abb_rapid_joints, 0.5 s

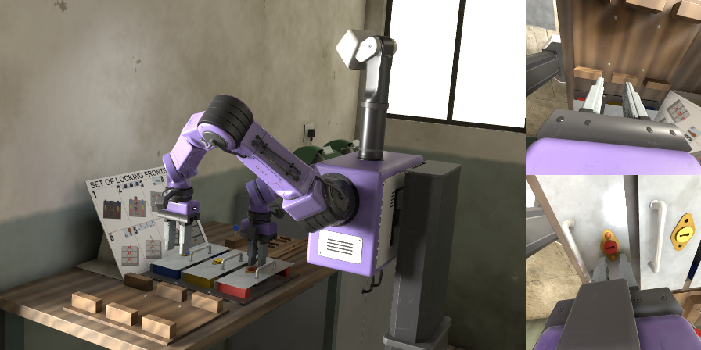R joints 77 36 91 119 -68 -108 29, 386 -65 51, 0 0 -100, 100 -3 0, 22. L joints 149 41 27 116 -36 -73 -30, 450 240 158, 0 0 -100, 100 -5 0, 36. Torso joints 742. Base. Camera -502 1572 667, 47 -86 -19, -87 -48 6
T_ROB_R: MoveAbsJ [77.0,36.1,90.6,118.8,-68.1,-107.9,29.1], vmax, fine, tool0;
T_ROB_R: g_MoveTo 22.5;
T_ROB_L: MoveAbsJ [149.1,41.0,26.7,116.4,-36.3,-72.6,-29.9], vmax, fine, tool0;
T_ROB_L: g_MoveTo 35.7;
Set_torso [741.6];
Set_base [0.0,0.0,0.0];

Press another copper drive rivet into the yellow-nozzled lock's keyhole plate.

T_ROB_R: MoveAbsJ [80.8,55.8,96.1,125.2,-58.5,-112.0,17.5], vmax, fine, tool0;
